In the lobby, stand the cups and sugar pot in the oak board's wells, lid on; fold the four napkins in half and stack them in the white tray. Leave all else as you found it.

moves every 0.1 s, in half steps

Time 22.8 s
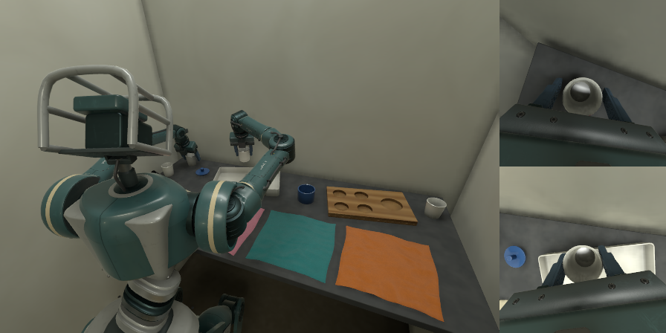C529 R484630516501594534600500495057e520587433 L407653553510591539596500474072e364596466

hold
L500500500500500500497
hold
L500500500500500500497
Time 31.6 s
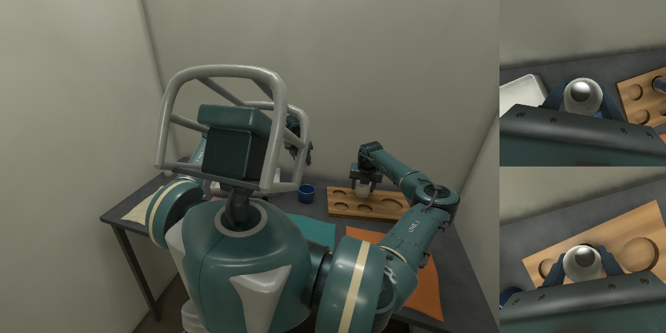C529 R606647455514594531591500458057e601596363 L549630487528591530573500432057e463579446

R500512500
R501512498
R501508498
R500506500
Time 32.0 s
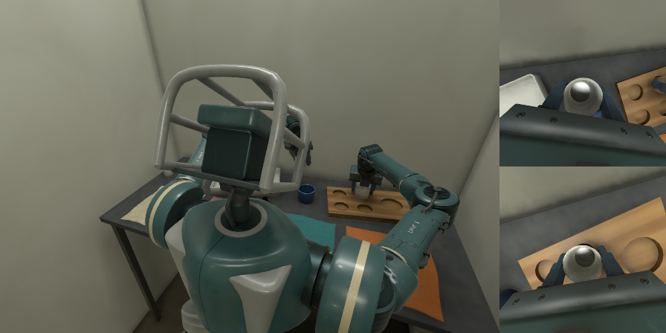C529 R606649455514594531591500458057e601597363 L549630487528591530573500432057e463579446

hold
hold
R500502500500500500523
hold
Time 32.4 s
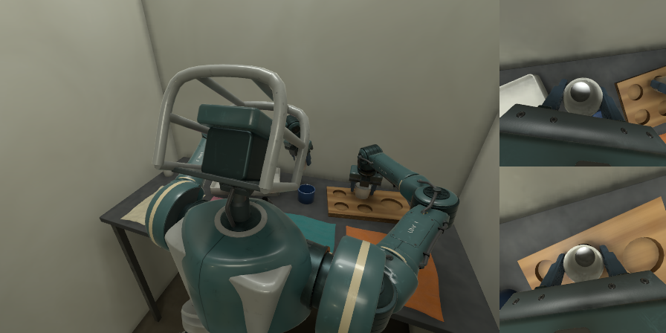C529 R606650455514594531591500458067e601597363 L549630487528591530573500432057e463579446

hold
hold
hold
hold
R499490497 L506500496
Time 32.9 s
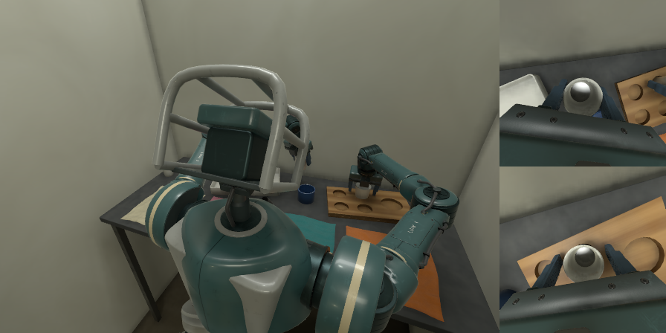C529 R606650455514594531591500458080e601597363 L549630487528591530573500432057e463579446

R498480495500500500503 L514500489500502500500
R498462490 L527502479500506500500
R499448487500502500500 L536502472500508500500
R510442478500504500500 L543504466500510500500
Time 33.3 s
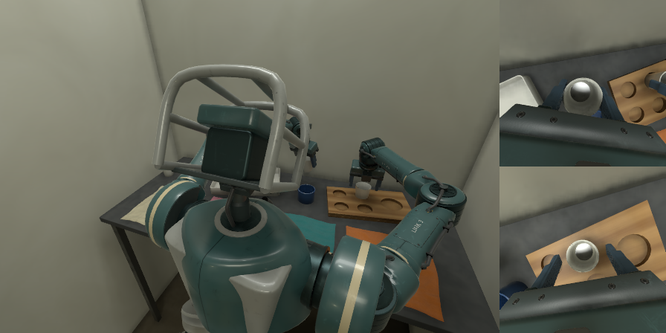C529 R606641452515594531590500457083e602594361 L556630482529591529570500428057e467580445

R523446468498506499500 L546504465500510500500
R543456457497510501500 L547504466500510500500
R558466451497512501503 L546504464500508500500e538500484
R572476446497514501500 L546504464500508500500e538498482
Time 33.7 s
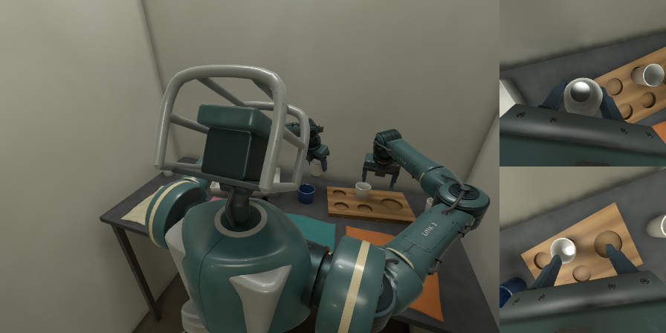C529 R616632443517594529587500451086e606590354 L565632475531591526565500424057e475581443

R577486444497516501500 L546502464500510500500
R581496448499520502500 L546502465500510500500
R585506450500522500500 L546506465500510500500
R584512452498520499500 L546506465500510500500
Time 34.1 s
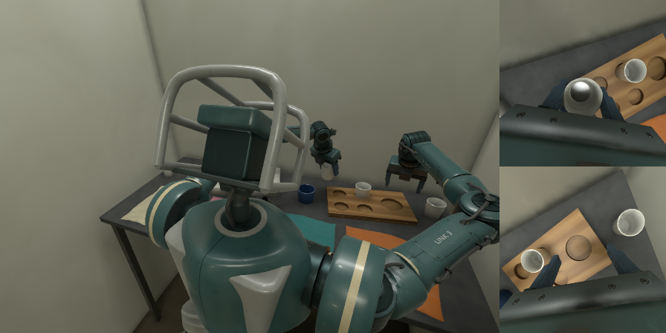C529 R633632431520595526579500439086e611590345 L575633467532592524559500419057e483582439

R584514452497520501500 L545508467501508498500
R582516457497518501500 L541512472501508498500
R581524464498516499500 L536522477500508500500
R574536480500512500500 L530528482500508500500
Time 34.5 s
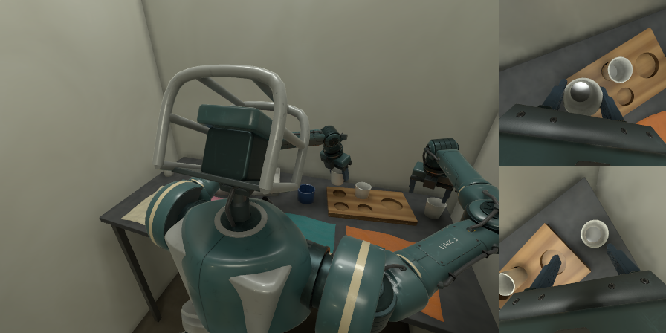C529 R650636423522595522571500429086e613592341 L584636462534591522554500416057e491586434

R566546494500506500500 L523530486500506500500
R547550503 L516532489500504500500e515512491
R529548508 L509532493
R518542510 L503530497500502500500
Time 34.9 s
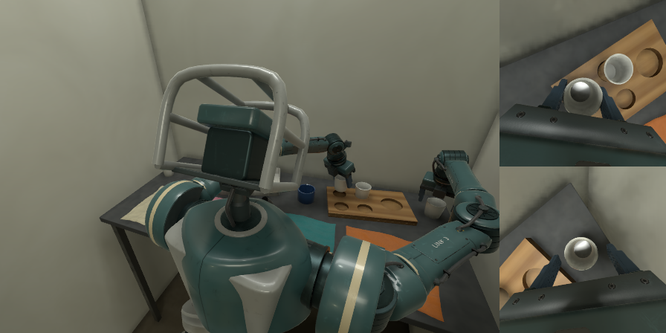C529 R660646424522595521570500428086e612597346 L587643460535591521552500415057e494589432

R510538511 L503528499
R506528507 L500520500
R503518503 L498512499
R502508501
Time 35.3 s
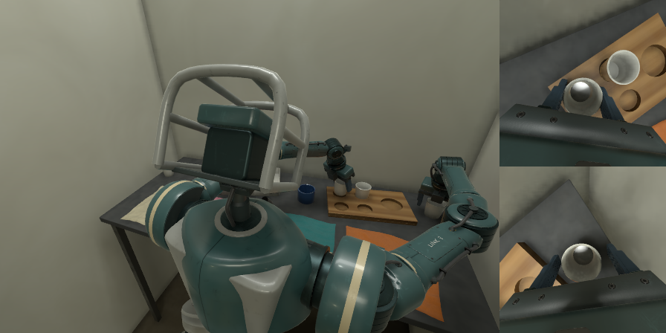C529 R661652425522595521570500428086e611600349 L587647460535591521551500414057e494591433

L500502500
hold
hold
R501498503500500500497 L500500500
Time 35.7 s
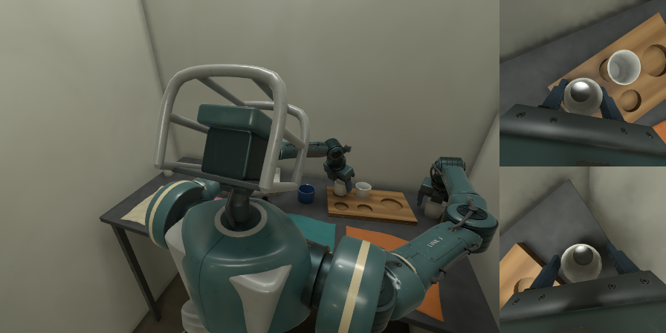C529 R661652425522595521570500428086e610600349 L587647460535591521552500414057e494592433

R503498503 L500504500
R503498503500500500497 L499508502
L499512502
R499500502500500500497 L499514502
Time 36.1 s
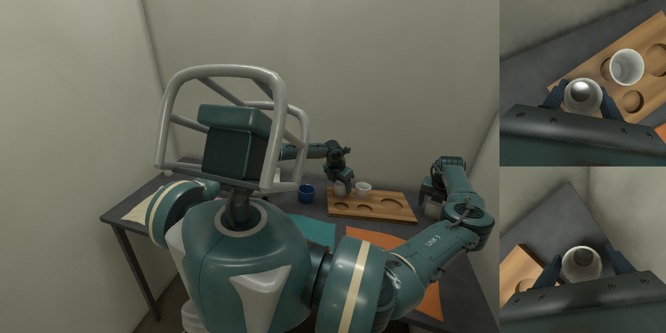C529 R661651426522595522570500428077e610600350 L587649460535591521551500414057e494593433

L500514500
R500500500500500500497 L500510500
L500508500
R501500498500500500497
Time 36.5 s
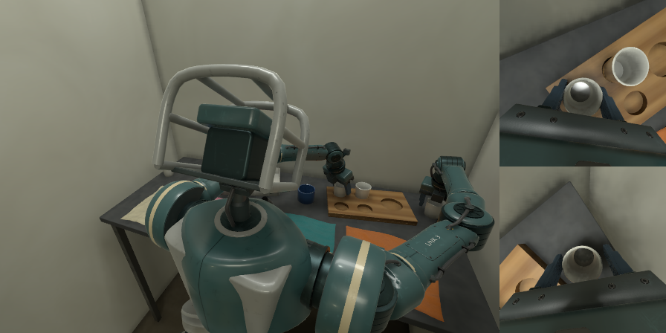C529 R661651426522595522570500428071e610600350 L587651460535591521552500414057e494594433

hold
R500502500500500500497
hold
R500500500500500500497
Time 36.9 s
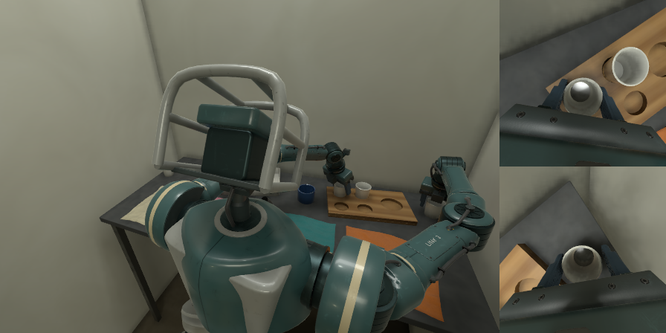C529 R661652426522595522570500428065e610600350 L587651460535591521552500414057e494594433

hold
R500500500500502500497
hold
R500500500500500500497
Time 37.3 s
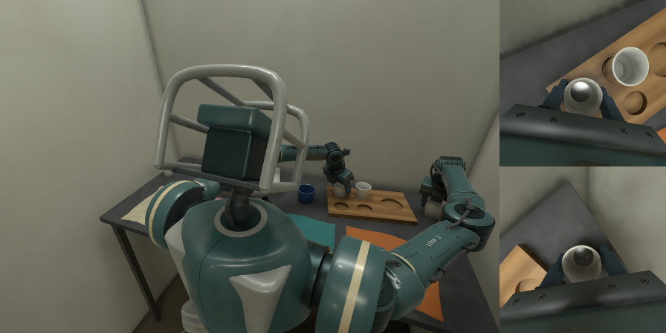C529 R661652425522595521569500428059e610600350 L587651460535591521552500414057e494594433

hold
R500500500500500500497
hold
R500500500500500500497 L498504499500500500523
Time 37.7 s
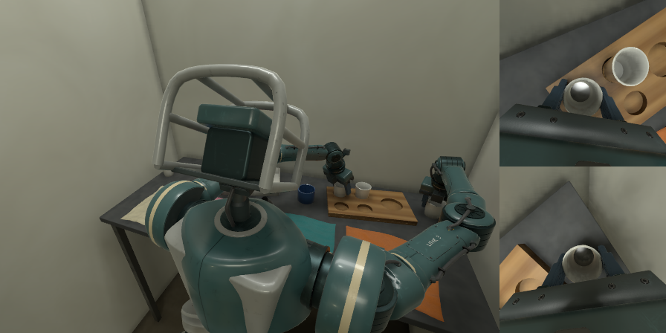C529 R661651425522595521569500428057e610600350 L587651460535591521552500414057e494594433

hold
L500502500
hold
hold
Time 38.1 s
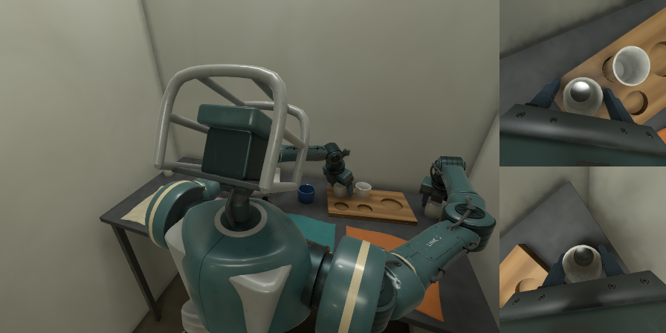C529 R661651425522595521569500428057e610600350 L586651460535591521552500414080e494594433

hold
R500494500 L498494499
R500484500 L495486498
R498468499 L491474496
R494456499 L487464494500500500504
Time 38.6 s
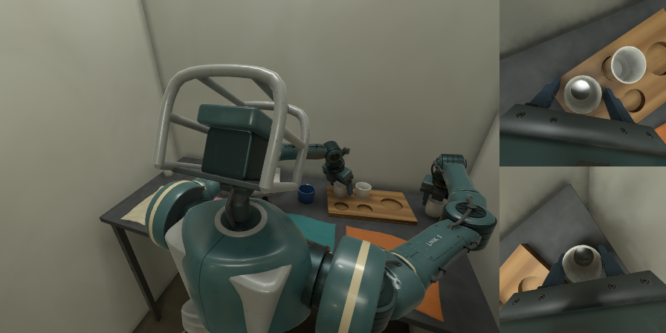C529 R661648425522595521569500428057e610599349 L586649459535591521552500414080e493592434

R488450497500498500500 L484458493
R479454498 L481458494499498502504e482466505
R461462498500494500500 L476456500e478462506
R442474499500490500500 L469458506499496502500e474468510
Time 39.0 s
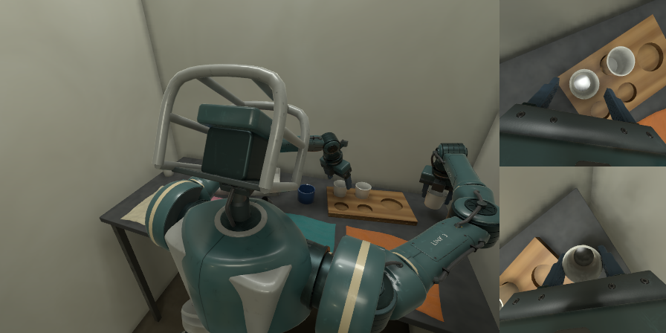C529 R656639425522595522571500430057e611594346 L582639458534592521552500415085e489585436

R430482500500488500500 L460462517497494503500
R424488504500488500500e508484471 L455466524497492503500
R421494507500488500500 L450472529497490503500
R420498509499488502500 L447476531496488505500
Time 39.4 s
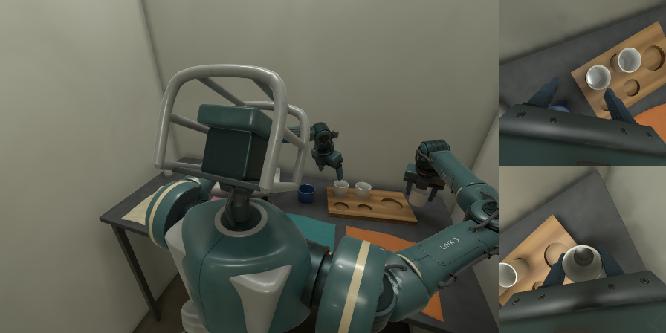C529 R640636426521595524577499436057e614591340 L572632463531592521557500418085e481581439

R420502513499488502500 L445486535495488507500
R420502513499488502500 L446492540496488505500
R420502513502488501500 L445496541496486505500e466492513
R420502513502488501500 L445496541496486505500e469490511
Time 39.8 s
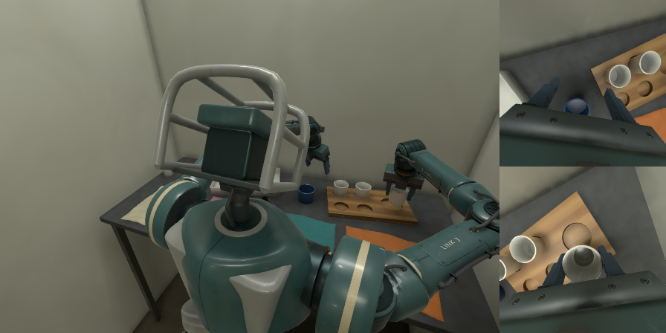C529 R624637428518595525582500443057e613591340 L561630471526594521565499424085e473579443

R420504513500488500500 L443496541495488507500
R424504515499490502500 L443498541495488507500
R433506512499490502500 L445496541496486505500
R448512510500492500500 L446498540496486505500
